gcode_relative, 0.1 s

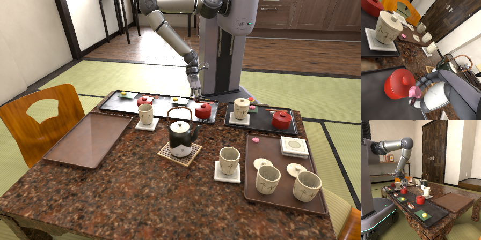R 231 -273 426, 1 0 -100, 99 -13 0, 25, tips 13 20 105, 20 58 105, 5 57 105, -8 35 50. Base. Camera 1159 -591 996, -79 20 -58, 26 97 -3

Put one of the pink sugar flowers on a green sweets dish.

G91 G1 X-21.5 Y-6.1 Z-6.4 A0.0 B0.0 C0.0 S10.6
